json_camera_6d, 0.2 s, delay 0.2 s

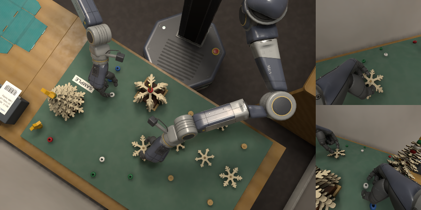R -183 -63 1123, 33 37 87, -54 83 -15, 20, tips 15 23 124, 15 72 126, 6 43 74, -10 40 66, -22 39 59. L -52 162 1099, -40 -3 92, 43 -89 15, 20, tips 15 -22 124, 15 -71 125, 6 -44 74, -10 -40 66, -21 -39 59. Base. Camera 1173, 0 -12 -99
{"right": {"position": [-0.183, -0.063, 1.123], "rotation": [0.773, 0.421, -0.474, -0.541, 0.828, -0.148], "gripper": 0.020, "thumb": [0.015, 0.023, 0.124], "index": [0.015, 0.072, 0.126], "middle": [0.006, 0.043, 0.074], "ring": [-0.010, 0.040, 0.066], "little": [-0.022, 0.039, 0.059]}, "left": {"position": [-0.052, 0.162, 1.099], "rotation": [-0.812, -0.451, -0.371, 0.425, -0.892, 0.153], "gripper": 0.020, "thumb": [0.015, -0.022, 0.124], "index": [0.015, -0.071, 0.125], "middle": [0.006, -0.044, 0.074], "ring": [-0.010, -0.040, 0.066], "little": [-0.021, -0.039, 0.059]}, "base": [0.000, 0.000, 0.000]}

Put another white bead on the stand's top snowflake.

{"right": {"position": [-0.183, -0.062, 1.123], "rotation": [0.774, 0.422, -0.473, -0.541, 0.828, -0.148], "gripper": 0.020, "thumb": [0.015, 0.022, 0.124], "index": [0.015, 0.071, 0.126], "middle": [0.006, 0.043, 0.074], "ring": [-0.010, 0.040, 0.066], "little": [-0.021, 0.039, 0.059]}, "left": {"position": [-0.055, 0.171, 1.122], "rotation": [-0.812, -0.450, -0.371, 0.424, -0.892, 0.154], "gripper": 0.020, "thumb": [0.015, -0.022, 0.124], "index": [0.015, -0.071, 0.125], "middle": [0.007, -0.044, 0.074], "ring": [-0.010, -0.041, 0.066], "little": [-0.021, -0.039, 0.059]}, "base": [0.000, 0.000, 0.000]}
